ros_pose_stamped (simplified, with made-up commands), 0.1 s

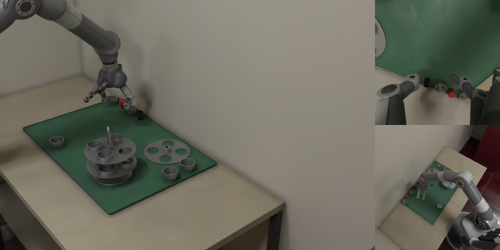R 632 352 120, 8 17 -98, -85 53 2, 62, tips 0 -43 176, 30 125 157, 0 41 178, -30 123 158. Base. Camera 653 -1401 999, 13 86 -49, 99 -15 0
pose: {position: {x: 0.6321, y: 0.3519, z: 0.1196}, orientation: {x: -0.481, y: 0.872, z: 0.055, w: 0.075}}
gripper: {position: 0.0616}
thumb: {thumb_x: 0.0000, thumb_y: -0.0435, thumb_z: 0.1756}
index: {index_x: 0.0303, index_y: 0.1246, index_z: 0.1569}
middle: {middle_x: 0.0000, middle_y: 0.0414, middle_z: 0.1781}
ring: {ring_x: -0.0303, ring_y: 0.1234, ring_z: 0.1583}
base: {forward: 0.0000, left: 0.0000, turn_left: 0.000}

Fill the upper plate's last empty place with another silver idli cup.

pose: {position: {x: 0.6520, y: 0.3995, z: 0.1032}, orientation: {x: -0.506, y: 0.855, z: 0.068, w: 0.091}}
gripper: {position: 0.0621}
thumb: {thumb_x: 0.0000, thumb_y: -0.0439, thumb_z: 0.1757}
index: {index_x: 0.0303, index_y: 0.1244, index_z: 0.1571}
middle: {middle_x: 0.0000, middle_y: 0.0419, middle_z: 0.1782}
ring: {ring_x: -0.0303, ring_y: 0.1250, ring_z: 0.1567}
